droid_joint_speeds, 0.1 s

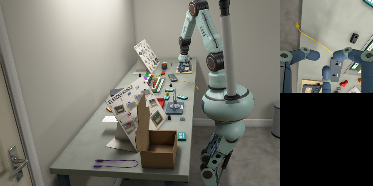R joints 57 21 119 9 29 -51, 238 -385 977, 7 -12 -99, 97 -23 10, 30, tips 0 -23 133, 20 11 133, -20 12 133. Torso joints 306. Base. Camera 72 1833 1629, 22 -91 -34, -97 -21 -9

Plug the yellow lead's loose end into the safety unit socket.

[0.42, -0.10, 0.34, 0.74, -0.06, -1.17, 0.79, 0.000, 0.000, 0.000, 0.000, 0.000, 0.000, 0.000, 0.000, 0.000, 0.000, 0.000, 0.000, 0.00]
